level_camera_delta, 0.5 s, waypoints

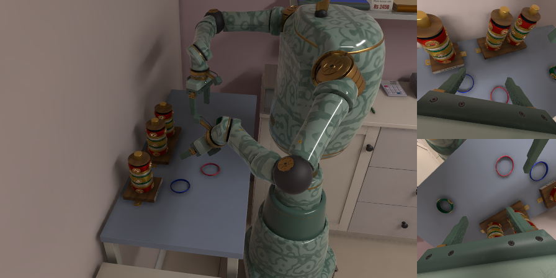R -32 697 1180, 0 100 0, -49 0 -87, 85. L -56 763 1002, -56 69 46, 64 1 77, 88. Base. Camera 896, 0 58 81, 100 0 0

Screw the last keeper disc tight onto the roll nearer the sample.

done
